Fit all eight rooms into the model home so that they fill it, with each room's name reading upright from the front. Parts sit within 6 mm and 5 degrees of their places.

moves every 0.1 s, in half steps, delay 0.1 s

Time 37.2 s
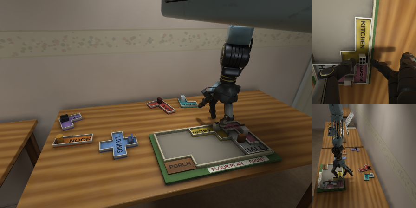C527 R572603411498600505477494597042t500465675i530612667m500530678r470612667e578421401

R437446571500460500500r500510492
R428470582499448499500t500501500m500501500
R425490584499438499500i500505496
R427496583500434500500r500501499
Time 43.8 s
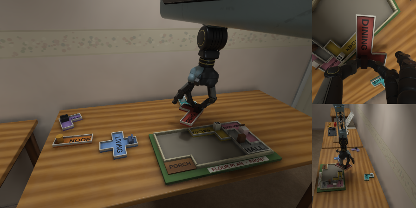C527 R553592417495600504419494558013t500481675i530596676m500517677r470594676e563409397

R564502401499554499500
R566502400499552501500
R566502397500550500500
R566504394500546500500e594516499
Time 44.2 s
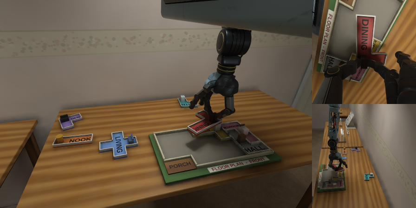C527 R565592397497600505447494585013t500481675i530596676m500517677r470594676e571408397

R564514398499540499500e598530500
R558528415497530500500e589548503
R541540438499520501500e563558507
R519542467
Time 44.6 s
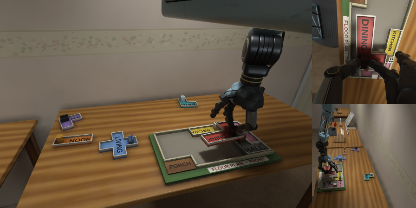C527 R578595377499600506473494596013t500481675i530596676m500517677r470594676e590413397

R506536486
R501524499
R501514501
R500506500
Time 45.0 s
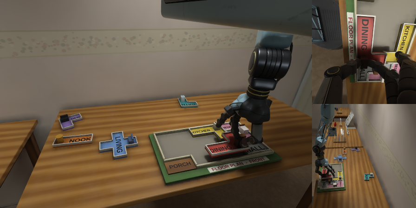C527 R581602373498600506477494597013t500481675i530596676m500517677r470594676e595422399

hold
hold
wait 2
R499504501501502499500
R499508501
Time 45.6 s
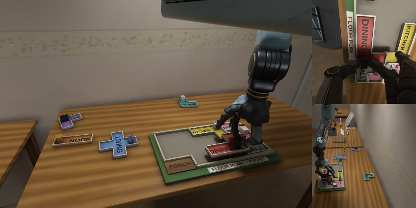C527 R581603373498600506477494597013t500481675i530596676m500517677r470594676e594423399

R499510501
R500510500
R500512500
R500516500
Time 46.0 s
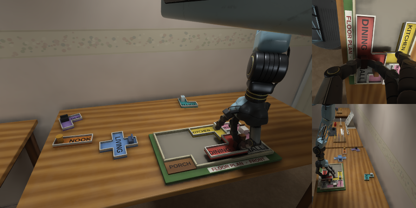C527 R580605373499600506478494597013t500481675i530596676m500517677r470594676e594425400

R500518500
R501518499
R501512499
R501508499
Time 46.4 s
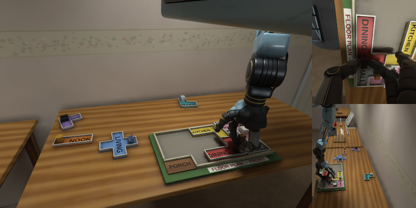C527 R581608373499600506478494597013t500481675i530596676m500517677r470594676e594429401

R504504499
hold
R504498499
R504498499
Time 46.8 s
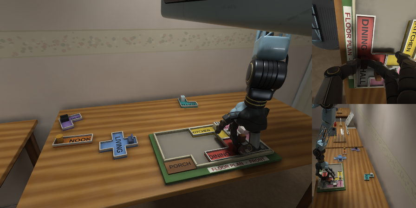C527 R581609373499600506478494597013t500481675i530596676m500517677r470594676e595430401

hold
hold
hold
R499502499t500521491i500499500m500467484
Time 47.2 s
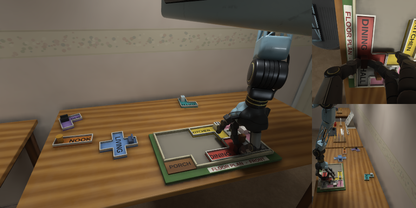C527 R582609373499600506478494597013t500481675i530596676m500517677r470594676e595430401

Rt500507498m500488496
R500502500t500499500i500501500m500500501
Ri500501500m500501500
Rt500499499
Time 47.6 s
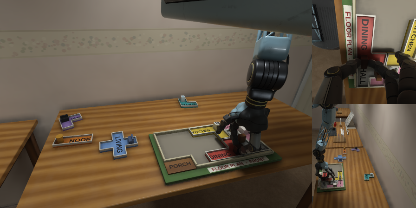C527 R582610373499600506478494597016t500480675i530596676m500519678r470594676e595430401

Rm500500499
Rt500498499m500502499
R500496500t500492500i500509495m500507499r500510495
R500478500t500486501i500516491m500512500r500519489
R498456504i500521487m500512501r500520489
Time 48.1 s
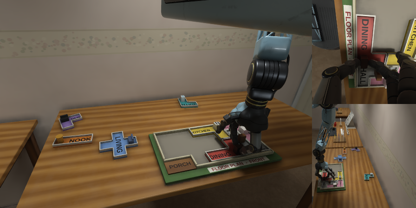C527 R582609373499600506478494597025t500475675i530600674m500524677r470599674e595430401

R490434531500494500500i500519487m500508501r500519487
R480426561500486500500i500511492r500512491
R469442596499476499500i500507494r500509493
R462468616497468500500i500504496
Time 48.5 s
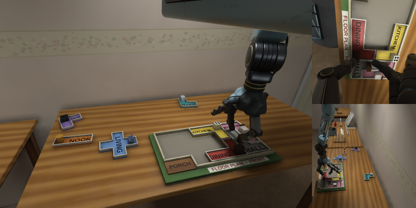C527 R579597381499600507472493596044t500465675i530620661m500533678r470620661e591417398

R461490627499460501500i500504497r500503497
R463496626500456500500
R463498623500454500500
R462498621500452500500r500501499
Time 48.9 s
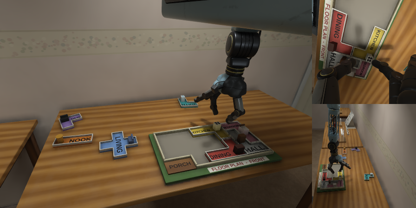C527 R572594405497600505446495584045t500465675i530624657m500533678r470624657e578410397

R463500620500450500500i500501499
R465500619501448501500
R463500617501448501500
R466498617503450500500
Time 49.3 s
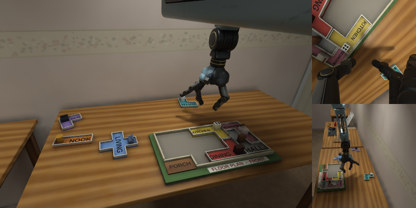C527 R565594429496600503420495560045t500465675i530623658m500533678r470625657e574413399

R465498619503450500500i500502498e505542514
R463500617501450501500e508548515
R463500620501452501500e512558516
R465500621501454501500
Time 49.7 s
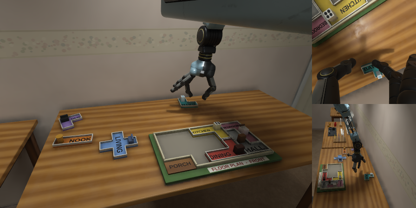C527 R557594453495600501404495529045t500465675i530623659m500533678r470625657e575421401

R463502623503458500500
R462506621501462499500
R465518607501470499500
R472528588501478501500
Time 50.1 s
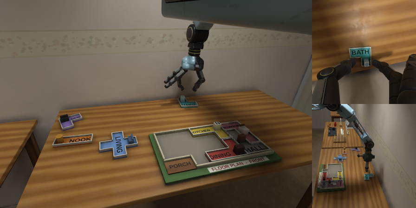C527 R550595477495600499400495500045t500465675i530623659m500533678r470625657e576436405

R483534556501488501500
R492532529
R495526510503498500500
R497518503
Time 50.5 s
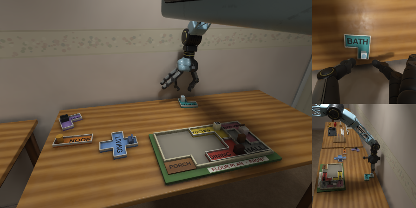C527 R547601488495600498400495492045t500465675i530623659m500533678r470625657e573453407

R501510501503500500500
hold
hold
hold
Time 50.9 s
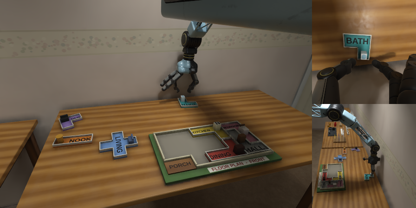C527 R547603488495600499400495492045t500465675i530623659m500533678r470625657e573456407

hold
R497516497500502500500t500503500i500502498m500497500
R497534494t500506500m500494500
R496546493t500509500m500491500
R500542497t500511500m500489500
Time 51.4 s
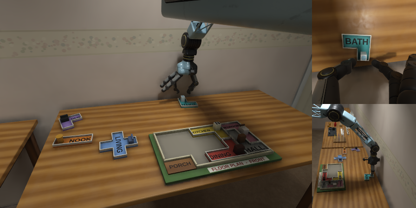C527 R546606487495600500400495493041t500467675i530622659m500531678r470625657e572458407

R500530500t500511500m500489500
R500520497t500503500i500502498m500495499r500499501
R499508501t500512496i500499500m500481493r500496504
Rt500505498i500502498m500492497r500499501
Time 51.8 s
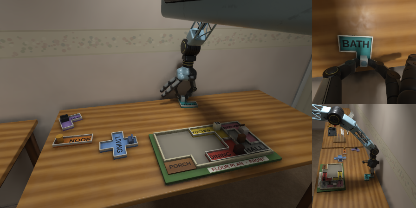C527 R546613487495600499400495493020t500477676i530622660m500520678r470624657e572464406

Rt500516494i500500499m500477491r500495505
Rt500526488i500499501m500463480r500492506
Rt500529486i500495504m500459477
Ri500494504r500492506
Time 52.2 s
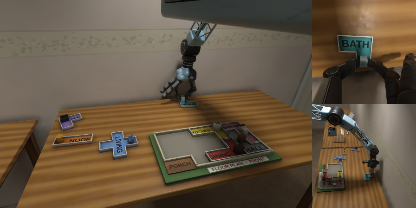C527 R546613487495600500400495493015t500479675i530617664m500518676r470620661e571465406

Ri500494504r500492505
Rt500527487i500495504m500460478r500492505
R500492500i500492505r500492505
R500480500m500461478r500492505
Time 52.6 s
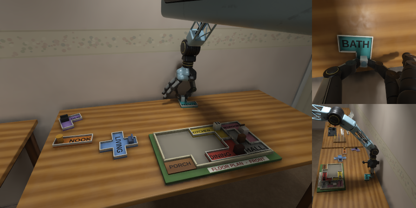C527 R546613487495600500400495493015t500479675i530610668m500518676r470609668e571465406

R500464500i500496502r500492505
R500456500i500496502r500492504
R500466500i500496502r500493503
hold
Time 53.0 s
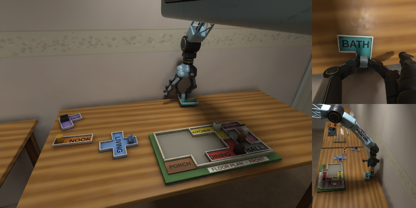C527 R546608487495600500400495493015t500479675i530604672m500518676r470600674e572459407

Ri500496502r500497502
hold
hold
R500472494500502500500i500497501
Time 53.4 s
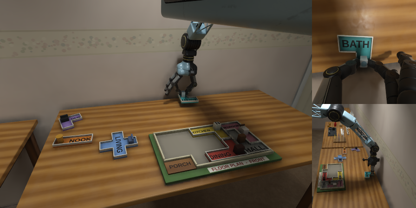C527 R546606487495600500400495493015t500479675i530599675m500518676r470596676e572457407

R503446486500506500500
R509430459500522500500
R515438427499540501500i500498501r500500499
R516458407499556501500
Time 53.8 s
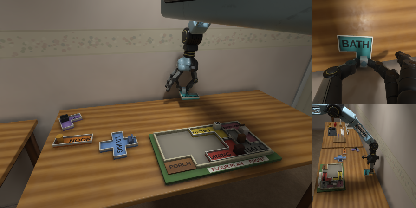C527 R547598484495600500400495499015t500479675i530596676m500518676r470595677e573446406

R519476402497566500500
R517494403497572500500
R516498410497574500500
R515500413497576500500
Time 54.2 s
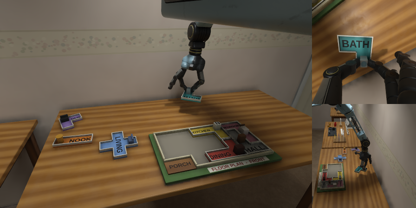C527 R550592465495600503409494541015t500479675i530595676m500518676r470595676e571426403

R515498416497578500500
R517500417499578501500
R515500419500578500500
R515500421499580499500
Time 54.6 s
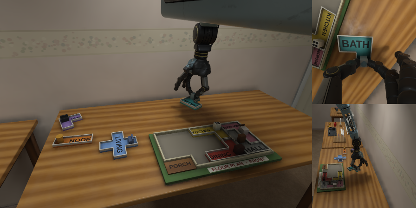C527 R554592448496600505443494582015t500479675i530595676m500518676r470595676e564416400

R512500421497580500500
R512500421497580500500
R517500420499578501500
R514500420500578500500
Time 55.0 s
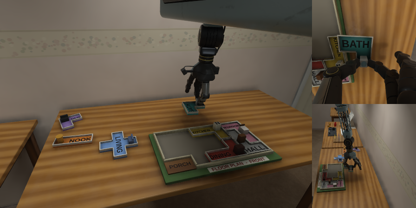C527 R557592432499600506496494600015t500479675i530595676m500518676r470595676e557411398

R515500419500578500500
R514500417497578500500
R515500416499578501500
R517502414500576500500
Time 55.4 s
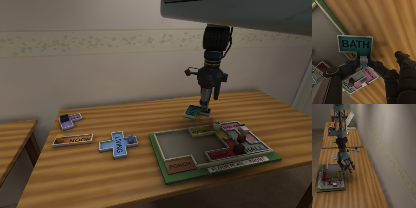C527 R560592416502600506549494587015t500479675i530595676m500518676r470595676e557408397

R518502410500574500500
R517506406499570501500
R517510403499566501500
R517524412499554501500
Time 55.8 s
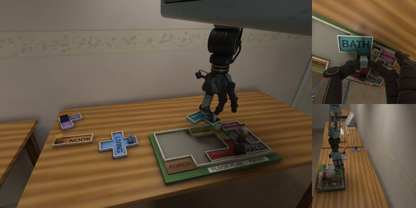C527 R563592398505600504586494551015t500479675i530595676m500518676r470595676e568408397

R515534427500540500500e601558510
R508542455500522500500
R504538480
R502528496499502501500
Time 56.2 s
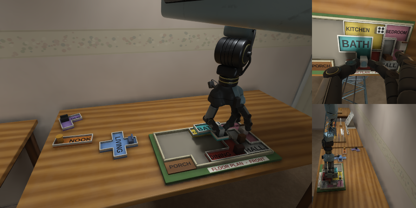C527 R566598383506600502597494523015t500479675i530595676m500518676r470595676e586418399

R499518499
R500508500
R500504500
hold
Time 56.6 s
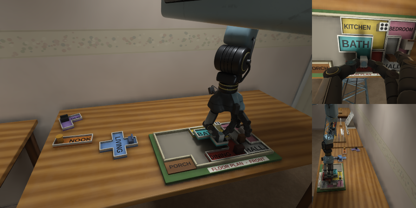C527 R566603383506600502597494522015t500479675i530595676m500518676r470595676e588423400

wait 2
R501502501
R503506503501498499500
R503512503
R500512500
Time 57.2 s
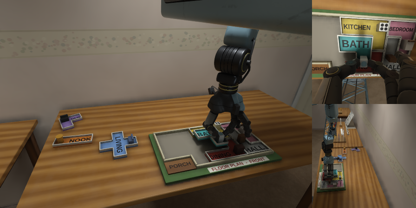C527 R566603383506600502597494523015t500479675i530595676m500518676r470595676e588423400

R500514500
R500514500
R500518500
R500516500
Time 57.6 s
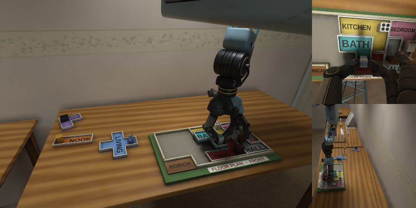C527 R566606383506600502597494523015t500479675i530595676m500518676r470595676e588426401

R500514500m500461479r500499501
R501508501
R501504501
R501500504
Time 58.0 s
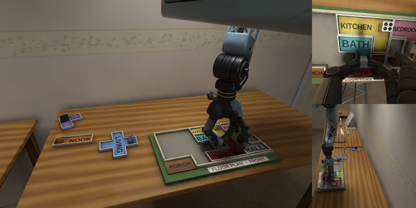C527 R566609383506600502597494523015t500479675i530595676m500518676r470595676e589429402

hold
R501500504
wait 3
Rt500514495m500479492
R500502503t500499500m500499500
